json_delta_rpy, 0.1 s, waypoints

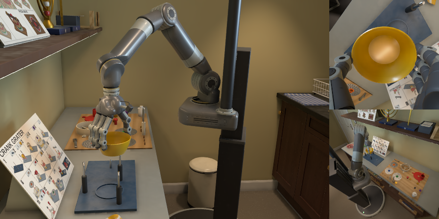R 347 487 217, -1 -1 -100, 40 92 -1, 132, tips 0 -79 176, 30 71 179, 0 76 178, -30 69 179. Base. Camera -135 1534 672, 24 -93 -28, -96 -26 3

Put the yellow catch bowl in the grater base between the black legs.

{"arm": {"position": {"x": -8.4, "y": 56.9, "z": -64.9}, "rotation": {"roll": 0.6, "pitch": -0.2, "yaw": 3.4}, "grip": 0.76, "thumb": {"thumb_x": 0.0, "thumb_y": 9.9, "thumb_z": 2.0}, "index": {"index_x": 0.0, "index_y": -3.4, "index_z": 0.7}, "middle": {"middle_x": 0.0, "middle_y": -9.6, "middle_z": 1.9}, "ring": {"ring_x": 0.0, "ring_y": -3.2, "ring_z": 0.9}}}
